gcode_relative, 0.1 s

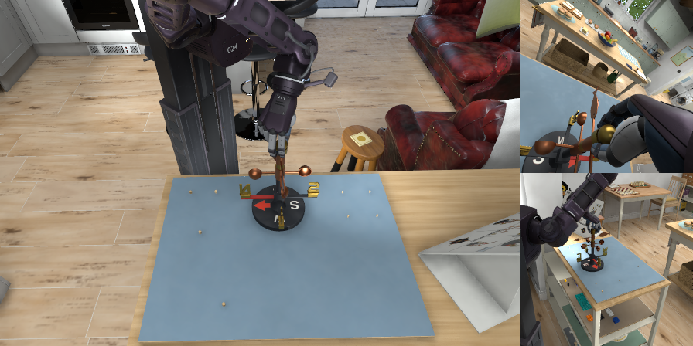R 440 -222 237, 0 1 -100, 26 -97 0, 19, tips 13 22 104, 21 53 105, 5 54 105, -8 36 47, -18 35 43. Base. Camera 732 -639 721, -43 51 -74, 77 64 -1

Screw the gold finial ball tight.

G91 G1 X-0.3 Y0.3 Z0.0 A-0.4 B-0.2 C11.7 S22.7
M100 (thumb) 0.4 -2.4 -0.1
M100 (index) -0.1 2.6 0.0
M100 (middle) -0.2 2.1 0.0
